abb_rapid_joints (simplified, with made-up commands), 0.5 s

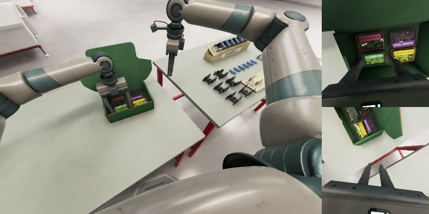R joints 99 44 -88 102 99 -95 -3, 604 -236 187, 0 4 -100, 88 -48 -1, 30. L joints 83 23 -89 96 91 -91 79, 572 59 38, -14 -1 -99, 10 -100 -1, 94. Torso joints 656. Base. Camera 128 -25 554, 58 -19 -79, -32 -95 0
T_ROB_R: MoveAbsJ [99.2,44.0,-88.1,102.3,98.9,-94.6,-2.7], v10, fine, tool0;
T_ROB_R: g_MoveTo 29.8;
T_ROB_L: MoveAbsJ [83.5,22.8,-89.0,96.3,91.3,-90.9,79.0], v10, fine, tool0;
T_ROB_L: g_MoveTo 94.3;
Set_torso [656.4];
Set_base [0.0,0.0,0.0];

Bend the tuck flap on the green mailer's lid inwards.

T_ROB_R: MoveAbsJ [99.5,34.2,-78.1,78.7,107.1,-94.9,-39.6], v300, fine, tool0;
T_ROB_R: g_MoveTo 10.7;
T_ROB_L: MoveAbsJ [91.9,25.2,-83.9,98.3,98.3,-99.5,62.3], v300, fine, tool0;
T_ROB_L: g_MoveTo 91.3;
Set_base [-0.1,-0.1,0.0];
